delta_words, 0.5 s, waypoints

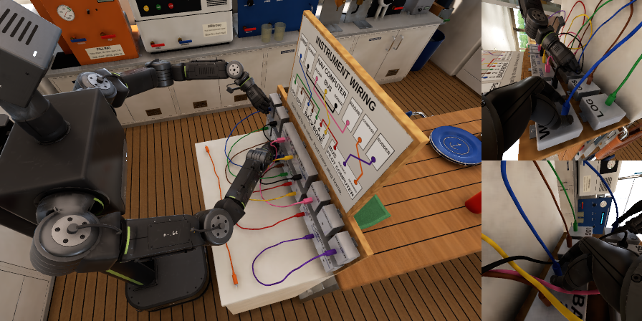R 143 797 584, 67 73 13, -20 0 98, 14, tips 13 21 104, 12 59 106, 5 36 63, -8 34 56, -18 33 50. L 102 681 747, 65 74 15, -23 0 97, 13, tips 13 -21 105, 13 -57 105, 5 -36 61, -8 -34 55, -18 -33 49. Base. Camera 1661, -1 82 58, 100 1 0

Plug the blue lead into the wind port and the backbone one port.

R left 32 up 31 near 29 cw 2 close 1i500499500m500500500r500500500l500500500 L left 42 up 21 near 10 ccw 5 open 1t500500500i500500500m500500500r500500501l500500501 B500500500
